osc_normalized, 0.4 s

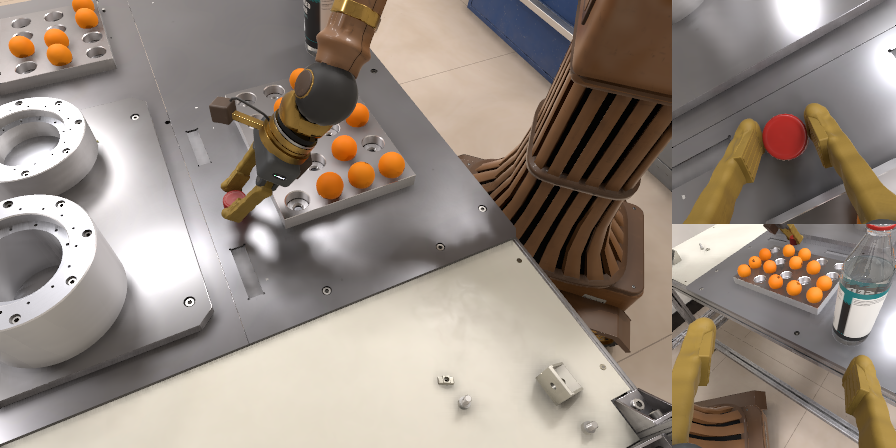R 412 -51 212, 11 90 -43, 90 -27 -34, 100. L 528 532 38, 53 32 -79, 50 -86 -1, 33. Camera 261 869 553, 19 -55 -81, -93 -36 2

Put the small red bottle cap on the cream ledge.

[0.000, 0.000, 0.000, 0.000, 0.000, 0.000, -1.00, -0.042, 0.032, 0.152, 0.000, 0.000, 0.000, 0.41]
